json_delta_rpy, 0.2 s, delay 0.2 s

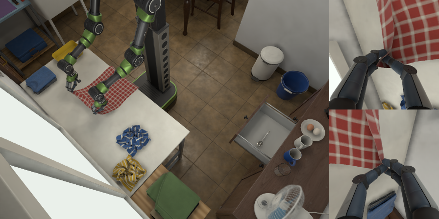R 647 -137 356, 56 15 -82, 79 21 58, 0, tips 0 -1 144, 12 4 147, -12 4 147. L 634 139 351, 53 -24 -82, -74 34 -58, 0, tips 0 3 144, 12 -3 147, -12 -3 147. Base. Camera 745 1002 1827, -29 -31 -91, -69 73 -3

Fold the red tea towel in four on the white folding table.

{"right": {"position": {"x": 0.6, "y": 0.0, "z": -0.1}}, "left": {"position": {"x": -0.3, "y": 0.0, "z": 0.2}}}
